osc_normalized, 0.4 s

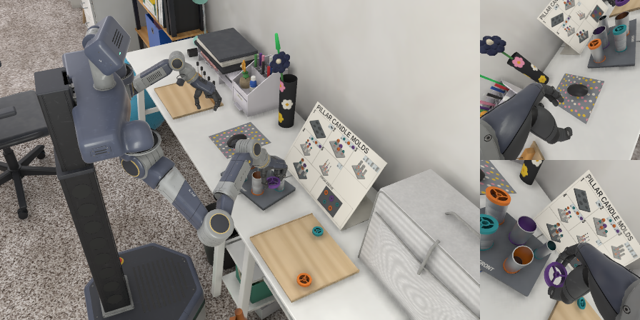R 533 -166 128, 4 -10 -99, 93 36 1, 49, tips 15 13 124, 24 78 126, 6 77 125, -10 42 56, -22 42 51. L 442 329 163, 0 0 -100, -91 42 0, 55, tips 15 -12 125, 24 -82 125, 6 -81 125, -10 -40 66, -22 -39 59. Base. Camera -19 -1336 1323, 26 72 -65, 94 -35 -1

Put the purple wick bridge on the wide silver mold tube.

[0.105, 0.540, 0.143, -0.045, -0.018, 0.135, 0.28, 0.000, 0.000, 0.000, 0.000, 0.000, 0.000, 0.000, 0.000, 0.000, 0.000, 0.000, 0.000, 0.000, 0.000, 0.000, 0.000, 0.002, -0.001, 0.000, 0.000, 0.000, -0.15, 0.000, 0.000, 0.000, 0.000, 0.000, 0.000, 0.000, 0.000, 0.000, 0.000, 0.000, 0.000, 0.000, 0.000, 0.000, 0.000, 0.000, 0.000]
